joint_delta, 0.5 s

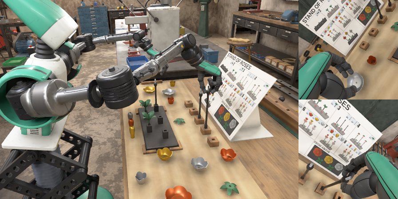R joints 114 25 -90 73 71 -73 50, 679 -76 215, 1 0 -100, 100 2 1, 13, tips 15 33 125, 24 60 126, 6 62 125, -10 40 66, -22 39 60. L joints 108 79 -89 107 91 -61 4, 540 319 164, 0 0 -100, -91 41 0, 25, tips 15 -27 124, 24 -67 125, 6 -67 125, -10 -40 66, -22 -39 59. Torso joints 188. Base. Camera 360 -895 598, 9 89 -44, 99 -12 -4

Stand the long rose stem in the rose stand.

R500500500500500500500487t501513497i499490498m500493498r500500498l501500498 L500500500500500500500499t500500500i500500500m500500500r500500500l500500499 B500500500
